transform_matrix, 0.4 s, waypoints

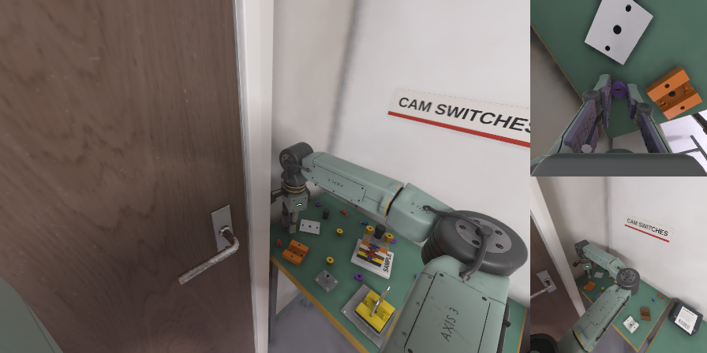R 693 249 36, 0 0 -100, -66 -75 0, 20. Base. Camera 231 49 547, 70 45 -55, 54 -84 0
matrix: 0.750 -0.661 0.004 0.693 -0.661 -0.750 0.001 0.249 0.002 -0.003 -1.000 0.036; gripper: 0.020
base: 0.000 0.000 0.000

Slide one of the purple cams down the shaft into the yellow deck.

matrix: 0.876 -0.483 0.003 0.634 -0.483 -0.876 0.001 0.115 0.002 -0.002 -1.000 0.100; gripper: 0.015
